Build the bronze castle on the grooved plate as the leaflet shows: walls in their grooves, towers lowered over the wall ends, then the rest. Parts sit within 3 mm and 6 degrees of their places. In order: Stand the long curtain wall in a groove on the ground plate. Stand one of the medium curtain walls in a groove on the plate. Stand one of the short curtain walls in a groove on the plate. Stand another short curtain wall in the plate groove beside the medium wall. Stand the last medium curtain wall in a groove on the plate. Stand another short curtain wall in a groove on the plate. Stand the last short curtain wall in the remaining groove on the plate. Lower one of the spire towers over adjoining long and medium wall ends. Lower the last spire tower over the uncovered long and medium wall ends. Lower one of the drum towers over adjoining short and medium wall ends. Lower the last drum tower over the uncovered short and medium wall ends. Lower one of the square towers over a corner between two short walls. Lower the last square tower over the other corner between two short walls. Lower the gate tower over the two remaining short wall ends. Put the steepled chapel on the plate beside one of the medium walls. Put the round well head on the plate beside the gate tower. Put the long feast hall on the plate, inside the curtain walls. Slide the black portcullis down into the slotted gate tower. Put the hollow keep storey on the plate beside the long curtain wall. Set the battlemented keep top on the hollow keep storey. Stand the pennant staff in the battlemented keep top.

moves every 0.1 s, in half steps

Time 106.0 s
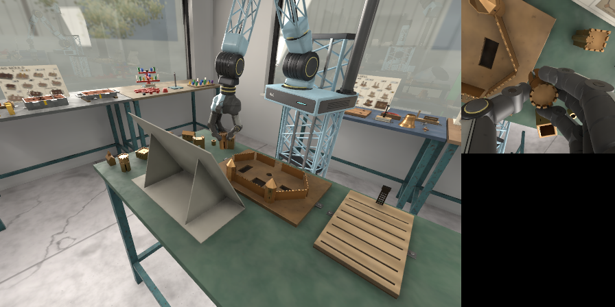C528 R493582454494600503409493542029t500479675i530509673m500532680r470509674e532411493

R566492482500550503500e555488466
R549510486501538502500e531502462
R526522493500522500500e511510467
R509520498e497512479
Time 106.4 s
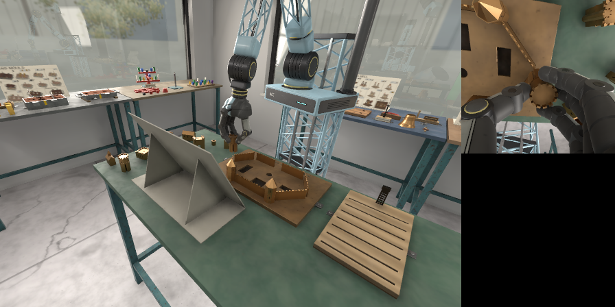C528 R502585451494600505422492562029t500479675i530509673m500531680r470509674e540411486

R503512500e494510490
Re496506495
R500498500
hold
Rt500517494i500500501m500470490
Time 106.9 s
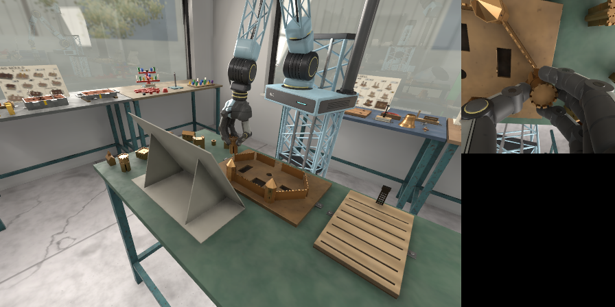C528 R502586451494600505422493562029t500479675i530509673m500531680r470509674e539412484

hold
hold
R501498502501500502500
R501500502503500503500
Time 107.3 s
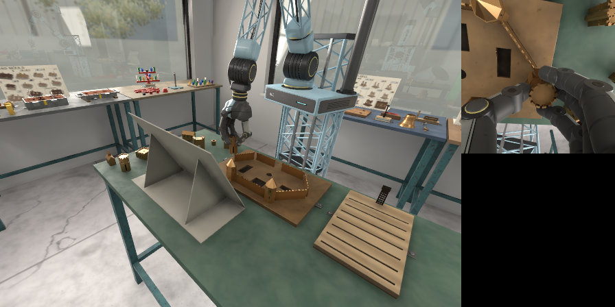C528 R502586451494600505422492562030t500478675i530509674m500531680r470509674e539412484

R502500499504500505500
R502500499502500506500
R502500499502500506500t500517494r500500501
R503500500504500505500t500516494
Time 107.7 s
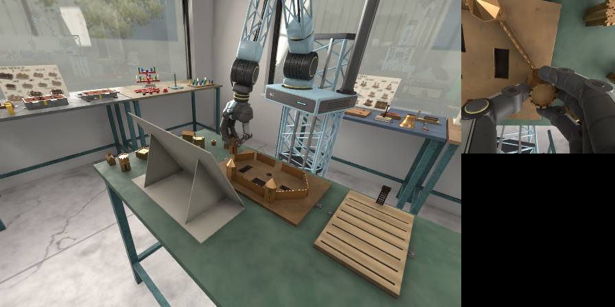C528 R502587451491599507422489562030t500478675i530509674m500531680r470509674e542413480

R502500499504500505500
R502502499t500516494m500472490
R500504500501500504500t500515495i500501500m500473491r500501500
R500504500t500514495
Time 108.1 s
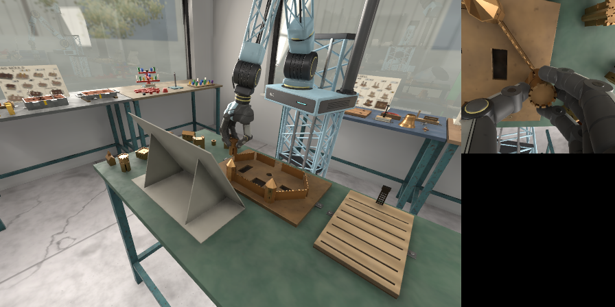C528 R503588451488599509423485562030t500477676i530509674m500530680r470509674e544414476

R501506502
R501506502i500501501
R500508500
R500508500
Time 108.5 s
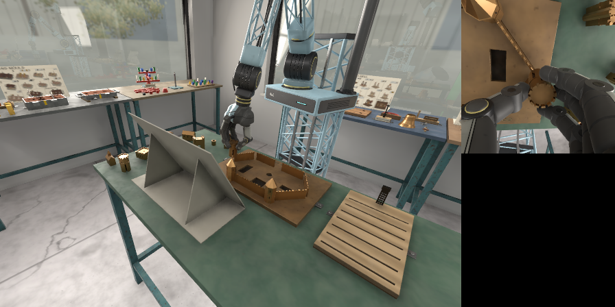C528 R503590451487599509423485562030t500477676i530510675m500530680r470510674e544415474

R500508500
R500506500t500513496
R500506500r500501501
R500506500
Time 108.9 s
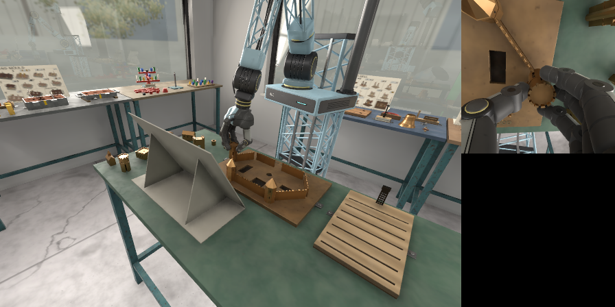C528 R503593451487599509423485562030t500476676i530511675m500529680r470510675e543416472

R500506500i500501500m500475491
R500506503t500513495m500479492r500501500
R500508503t500512496i500502500m500479493r500501500
R500508500m500480493r500502500
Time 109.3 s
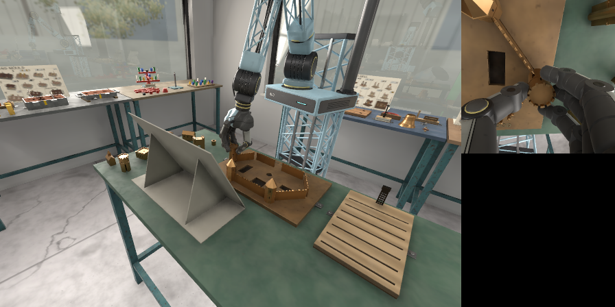C528 R503595451487599509423485562030t500476677i530512675m500529680r470511675e542418470

R500508500m500477492
R500506500t500513496m500476492r500501500
R500506500t500514495i500499500m500476491r500499500
R500506500t500515495m500475491
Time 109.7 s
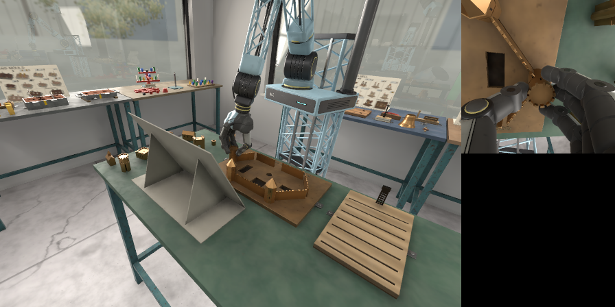C528 R503597451487599509423485562030t500476677i530513675m500529680r470513675e542420468

R501504502
hold
Rm500476492
hold
Rt500513496m500479493
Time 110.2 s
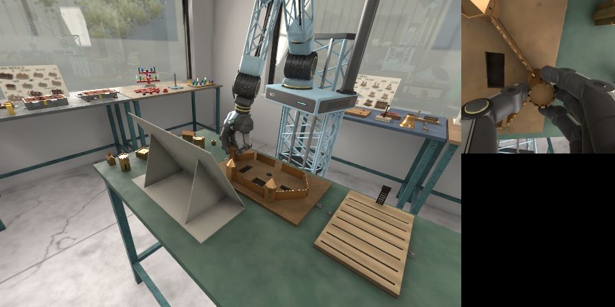C528 R503597451487599509423485562030t500476676i530512675m500529680r470511675e542420468

R498506501t500506498m500489497
R497504503t500499500m500499500
R497502503i500501500m500499500r500501500
R497500503t500498500m500499500
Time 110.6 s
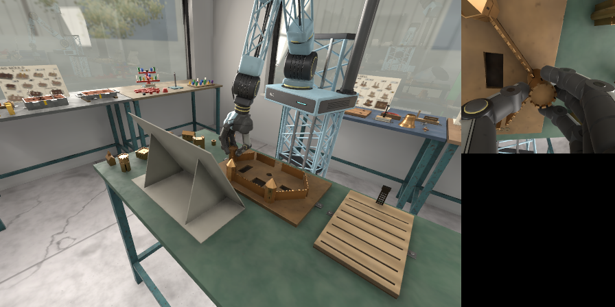C528 R502598451487599509423485562033t500475676i530512675m500531680r470511675e541420468

R497500503t500499500i500502500m500500499r500502500
R497500503t500499500i500503500m500501499r500503500
R497488503t500495500i500507501m500505499r500507501
R497470503t500492499i500514502m500506499r500514502
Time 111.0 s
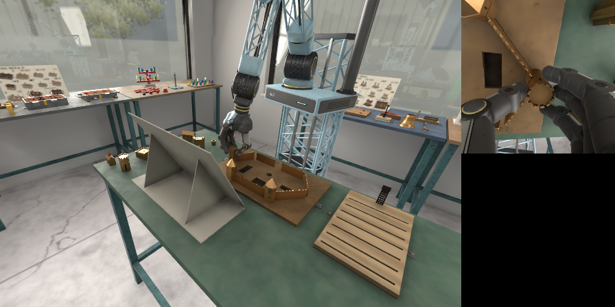C528 R502597451487599509423485562035t500473677i530514675m500532679r470514675e541419469

R487450503499498498500t500488499i500517502m500507499r500518502
R467434502t500486498i500518502m500508499r500518502
R439446503500496497500t500489499i500516501m500509499r500516501e473478566
R415472503499494496500t500490500i500515501m500510500r500514501
